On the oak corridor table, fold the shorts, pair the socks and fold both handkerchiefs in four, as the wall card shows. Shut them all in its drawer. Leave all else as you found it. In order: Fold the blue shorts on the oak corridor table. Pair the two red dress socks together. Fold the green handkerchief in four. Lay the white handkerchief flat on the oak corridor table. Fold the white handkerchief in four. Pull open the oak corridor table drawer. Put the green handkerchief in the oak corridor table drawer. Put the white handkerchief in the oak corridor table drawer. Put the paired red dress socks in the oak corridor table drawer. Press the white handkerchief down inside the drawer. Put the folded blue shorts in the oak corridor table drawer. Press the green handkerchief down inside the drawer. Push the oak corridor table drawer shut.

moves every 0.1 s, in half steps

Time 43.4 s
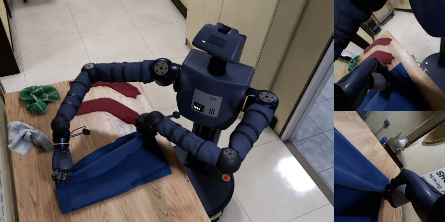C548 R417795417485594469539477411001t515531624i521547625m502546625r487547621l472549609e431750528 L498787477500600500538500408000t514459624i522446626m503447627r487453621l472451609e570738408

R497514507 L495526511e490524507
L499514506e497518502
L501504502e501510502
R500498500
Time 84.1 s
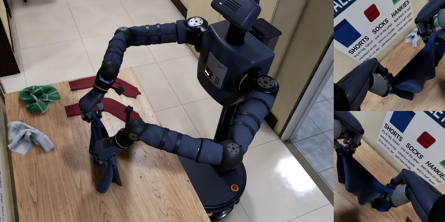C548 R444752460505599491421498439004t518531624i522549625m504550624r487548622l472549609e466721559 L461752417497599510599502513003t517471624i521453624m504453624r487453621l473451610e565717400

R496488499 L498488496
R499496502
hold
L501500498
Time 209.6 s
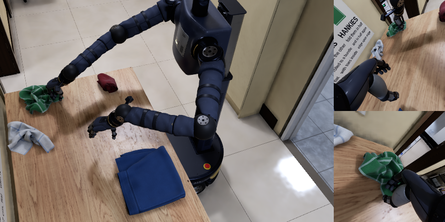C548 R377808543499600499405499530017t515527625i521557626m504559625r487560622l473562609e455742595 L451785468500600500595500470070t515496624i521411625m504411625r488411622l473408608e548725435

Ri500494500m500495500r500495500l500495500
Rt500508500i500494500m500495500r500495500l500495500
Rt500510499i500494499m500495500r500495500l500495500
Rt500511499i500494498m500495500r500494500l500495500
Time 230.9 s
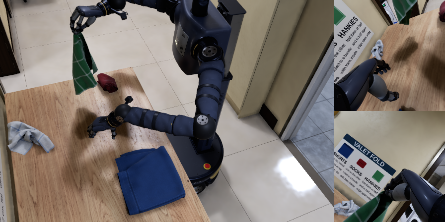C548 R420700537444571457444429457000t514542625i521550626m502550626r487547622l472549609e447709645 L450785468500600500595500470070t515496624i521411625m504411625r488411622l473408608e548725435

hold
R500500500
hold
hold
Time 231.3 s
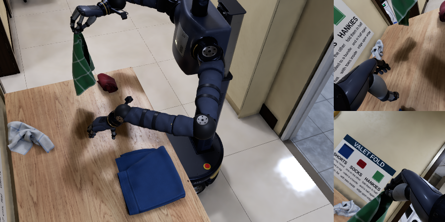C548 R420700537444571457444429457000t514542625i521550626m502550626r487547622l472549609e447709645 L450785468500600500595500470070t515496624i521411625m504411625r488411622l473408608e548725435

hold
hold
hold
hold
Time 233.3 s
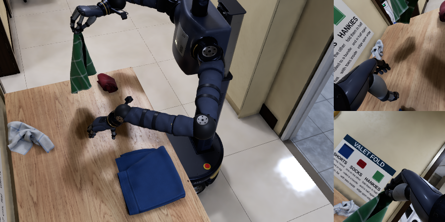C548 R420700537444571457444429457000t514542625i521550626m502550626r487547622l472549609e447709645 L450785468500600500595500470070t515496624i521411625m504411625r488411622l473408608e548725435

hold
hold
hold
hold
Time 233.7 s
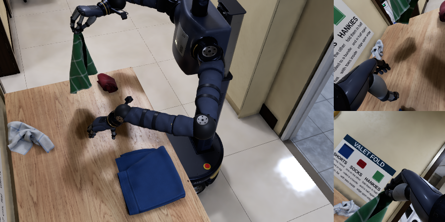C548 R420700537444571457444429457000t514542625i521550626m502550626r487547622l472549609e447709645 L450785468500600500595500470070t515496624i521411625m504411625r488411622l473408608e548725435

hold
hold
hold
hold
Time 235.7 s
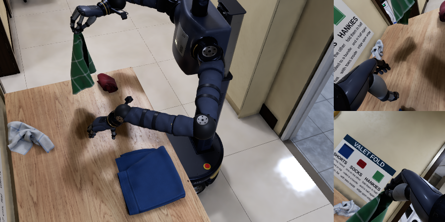C548 R420700537444571457444429457000t514542625i521550626m502550626r487547622l472549609e447709645 L450785468500600500595500470070t515496624i521411625m504411625r488411622l473408608e548725435

hold
hold
hold
hold
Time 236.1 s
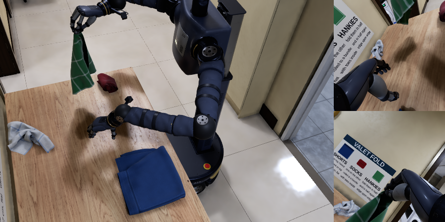C548 R420700537444571457444429457000t514542625i521550626m502550626r487547622l472549609e447709645 L450785468500600500595500470070t515496624i521411625m504411625r488411622l473408608e548725435

hold
hold
hold
hold
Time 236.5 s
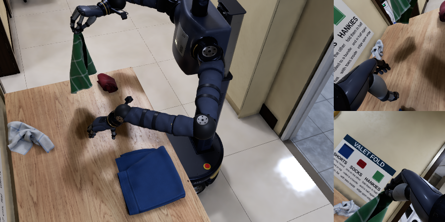C548 R420700537444571457444429457000t514542625i521550626m502550626r487547622l472549609e447709645 L450785468500600500595500470070t515496624i521411625m504411625r488411622l473408608e548725435

hold
hold
hold
hold
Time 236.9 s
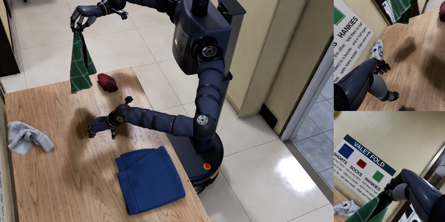C548 R420700537444571457444429457000t514542625i521550626m502550626r487547622l472549609e447709645 L450785468500600500595500470070t515496624i521411625m504411625r488411622l473408608e548725435

hold
hold
hold
hold
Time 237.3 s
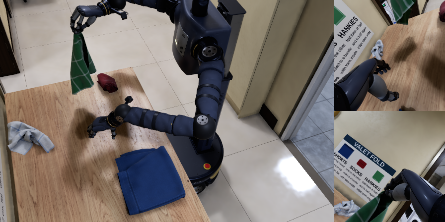C548 R420700537444571457444429457000t514542625i521550626m502550626r487547622l472549609e447709645 L450785468500600500595500470070t515496624i521411625m504411625r488411622l473408608e548725435

hold
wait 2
L500496506506496500500t500495500i500505500m500504500r500504500l500504501
L500490511514490501500t500488500i500513500m500512500r500512500l500512501
L500486517520486504500t500488500i500513500m500512500l500513501
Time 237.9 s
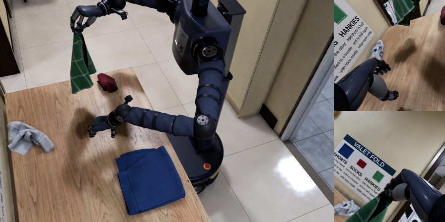C548 R420700537444571457444429457000t514542625i521550626m502550626r487547622l472549609e447709645 L450784470499600505596502473060t515491624i521417625m504415625r488415622l473414610e548725435

L501484520524484505500t500490500i500505500m500510500r500506500l500509500
L501482520526482506500t500497500i500504500r500505500
L501482520526482506500t500498500
L499482523526484504500i500502500
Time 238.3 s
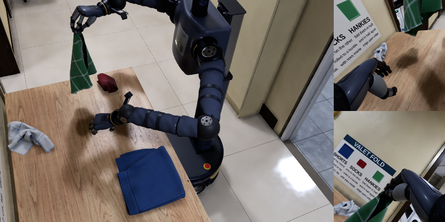C548 R420700537444571457444429457000t514542625i521550626m502550626r487547622l472549609e447709645 L450780474494597522599509487042t515483624i521425625m504425625r488424622l473423610e552725435

L500482522526484504500t501492499i500504500m500503500
L500482522526482504500t500498500i500501500m500501500
L500484522528482505500i500499500m500499500
L500484522528482506500i500498500
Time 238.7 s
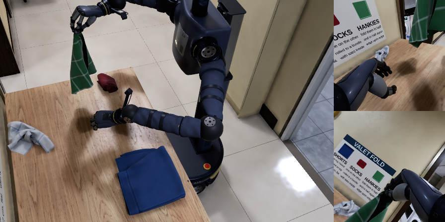C548 R420700537444571457444429457000t514542625i521550626m502550626r487547622l472549609e447709645 L450776480487591540599513502038t515479624i521427625m504426625r488425622l473423610e555726434

L502484522526482506500m500499500
L502484522526482506500t500501500
L501484524526482504500
L499484523526484504500
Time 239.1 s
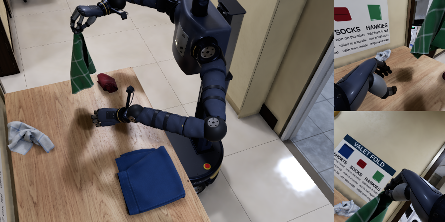C548 R420700537444571457444429457000t514542625i521550626m502550626r487547622l472549609e447709645 L450772485477581554597515518040t515480624i521426625m504425625r488425622l473423610e558726434

L499484523526484506500
L501486524526482506500
L502484522526482504500
L501484524528482505500
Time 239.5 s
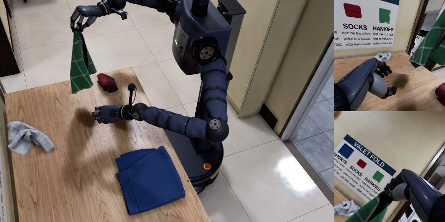C548 R420700537444571457444429457000t514542625i521550626m502550626r487547622l472549609e447709645 L449768491467568565593514533040t515481624i521426625m504425625r488425622l473423610e561729435

L501486526528482505500
L501486526526482504500
L501486524526482504500
L501484524528482506500
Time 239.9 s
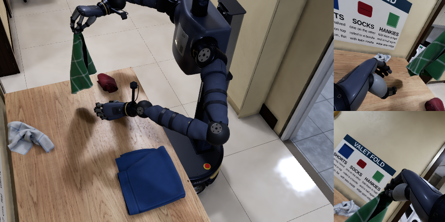C548 R420700537444571457444429457000t514542625i521550626m502550626r487547622l472549609e447709645 L449765496456553572588509547040t515481624i521426625m504425625r488425622l473423610e563736436

L501486524526482506500e509546514
L500486522524484505500
L499488519522486504500
L501492515516490502500
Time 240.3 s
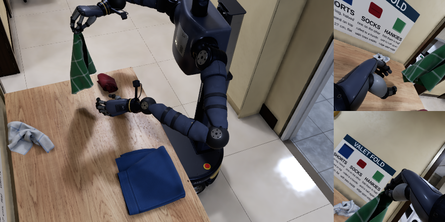C548 R420700537444571457444429457000t514542625i521550626m502550626r487547622l472549609e447709645 L449761501446538575581502558040t515481624i521426625m504425625r488425622l473423610e565746440

L502494511510494502500
L500496506506496502500
hold
hold
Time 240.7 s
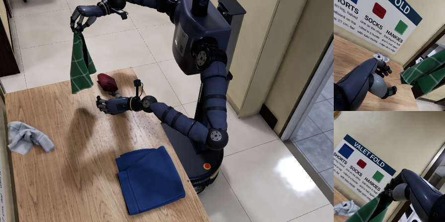C548 R420700537444571457444429457000t514542625i521550626m502550626r487547622l472549609e447709645 L449760502443534575579500561040t515481624i521426625m504425625r488425622l473423610e565749442

hold
hold
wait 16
R500498500500500494500
R500498500499498485500
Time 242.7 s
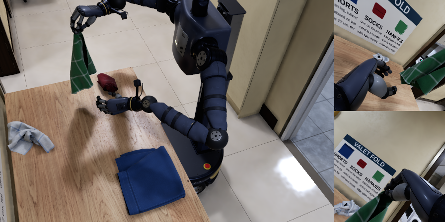C548 R420700537445572457443430457000t514542625i521550626m502550626r487547622l472549609e447709644 L449760502443534575579500561040t515481624i521426625m504425625r488425622l473423610e565749442

R499498502500496478500e502488507
R499498504499496476500
R496496505498498473500
R496496505498498471500
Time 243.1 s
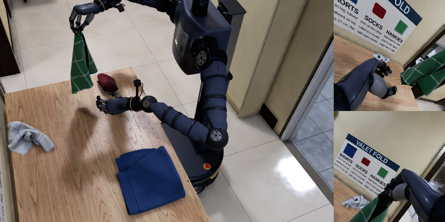C548 R420700537459580455433441456000t514542625i521550626m502550626r487547622l472549609e447707645 L449760502443534575579500561040t515481624i521426625m504425625r488425622l473423610e565749442

R497498503500496472500
R497498501500496472500
R497498503498496471500
R499498504498498471500
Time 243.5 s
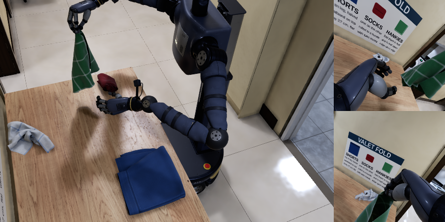C548 R420700538478586454423456454000t514542625i521550626m502550626r487547622l472549609e447705644 L449760502443534575579500561040t515481624i521426625m504425625r488425622l473423610e565749442

R499500504499498474500
R497498501499496474500
R497498503498496471500e500494496
R497500503498498471500
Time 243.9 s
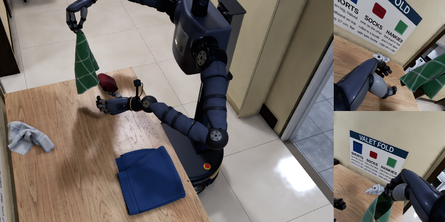C548 R420700538497588453416472453000t514542624i521551626m502550626r487547622l472549609e447705643 L449760502443534575579500561040t515481624i521426625m504425625r488425622l473423610e565749442

R496500505500498472500
R497500503500496472500
R497500503498496473500
R497502503498498473500
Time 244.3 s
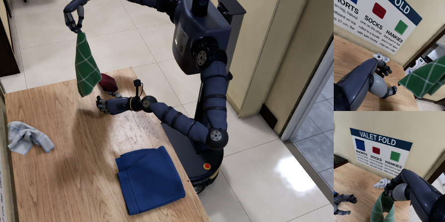C548 R420700539516586452414489451000t514543624i521551626m502550626r487547622l472549609e446705641 L449760502443534575579500561040t515481624i521426625m504425625r488425622l473423610e565749442

R497500503500498472500
R497500501500496472500
R497500501500496472500
R497502503500498472500
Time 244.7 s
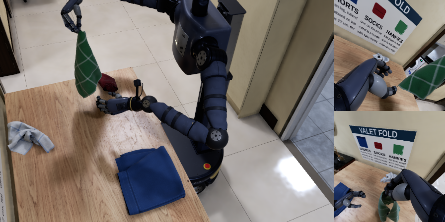C548 R420700539535581452414507449000t514543624i521551626m502550626r487547622l472549609e446705638 L449760502443534575579500561040t515481624i521426625m504425625r488425622l473423610e565749442

R497502501498498473500
R497502503498496473500
R497502503500496472500
R497502503500498472500
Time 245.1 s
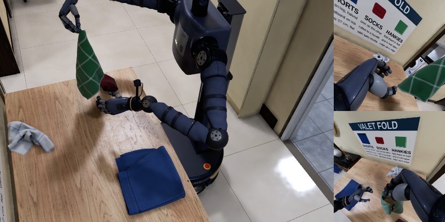C548 R420700540552571453419523447000t514543624i521551626m502550626r487547622l472549609e445707635 L449760502443534575579500561040t515481624i521426625m504425625r488425622l473423610e565749442

R499502502499498476500
R499502502500498478500
R499502502500498483500
R499500502500498489500
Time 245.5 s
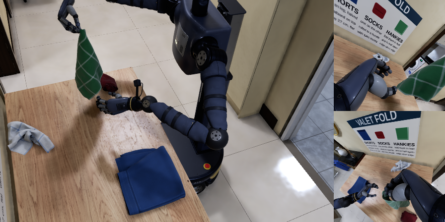C548 R420700540563562453424536445000t514543624i521551626m502550626r487547622l472549609e445707633 L449760502443534575579500561040t515481624i521426625m504425625r488425622l473423610e565749442

hold
R500500500499500497500
hold
R500500500500500500500
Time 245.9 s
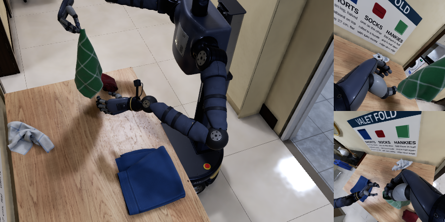C548 R420700540565560453426538445000t514543624i521551626m502550626r487547622l472549609e445708632 L449760502443534575579500561040t515481624i521426625m504425625r488425622l473423610e565749442

hold
hold
hold
hold
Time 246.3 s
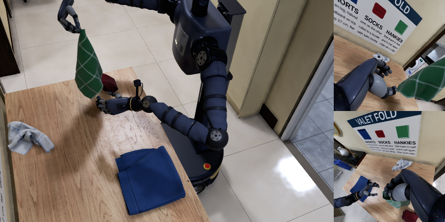C548 R420700540565560453426538445000t514543624i521551626m502550626r487547622l472549609e445708632 L449760502443534575579500561040t515481624i521426625m504425625r488425622l473423610e565749442

hold
hold
hold
hold
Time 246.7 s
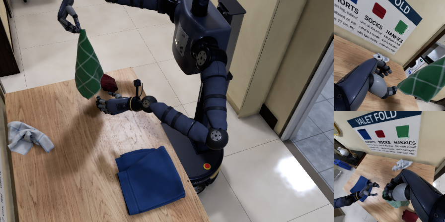C548 R420700540565560453426538445000t514543624i521551626m502550626r487547622l472549609e445708632 L449760502443534575579500561040t515481624i521426625m504425625r488425622l473423610e565749442

hold
hold
hold
hold
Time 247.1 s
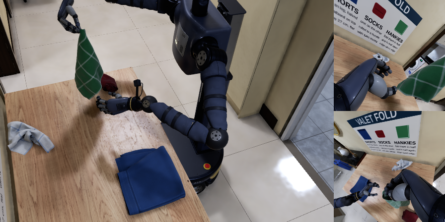C548 R420700540565560453426538445000t514543624i521551626m502551626r487547622l472549609e445708632 L449760502443534575579500561040t515481624i521426625m504425625r488425622l473423610e565749442

hold
hold
hold
hold
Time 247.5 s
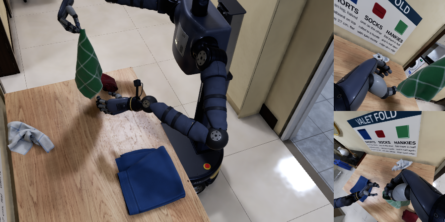C548 R420700540565560453426538445000t514543624i521551626m502550626r487547622l472549609e445708632 L449760502443534575579500561040t515481624i521426625m504425625r488425622l473423610e565749442

hold
hold
hold
hold
hold
